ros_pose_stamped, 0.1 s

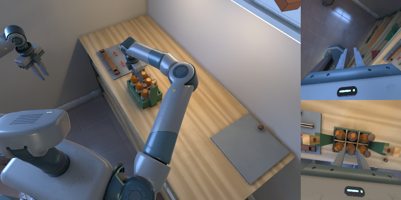R 673 19 179, 12 -9 -99, -61 -79 0, 42. L 444 482 258, 0 0 -100, 100 0 0, 24. Base. Camera 12 -298 1034, 52 19 -83, 35 -94 0
right_pose: {position: {x: 0.6732, y: 0.0188, z: 0.1789}, orientation: {x: 0.944, y: -0.321, z: 0.073, w: 0.025}}
right_gripper: {position: 0.0422}
left_pose: {position: {x: 0.4439, y: 0.4815, z: 0.2578}, orientation: {x: 0.706, y: 0.708, z: 0.000, w: 0.001}}
left_gripper: {position: 0.0237}
base: {forward: 0.0000, left: 0.0000, turn_left: 0.000}

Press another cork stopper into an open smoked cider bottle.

right_pose: {position: {x: 0.6735, y: 0.0172, z: 0.2030}, orientation: {x: 0.944, y: -0.321, z: 0.073, w: 0.025}}
left_pose: {position: {x: 0.4435, y: 0.4814, z: 0.2579}, orientation: {x: 0.706, y: 0.708, z: 0.000, w: 0.001}}
base: {forward: 0.0000, left: 0.0001, turn_left: 0.000}
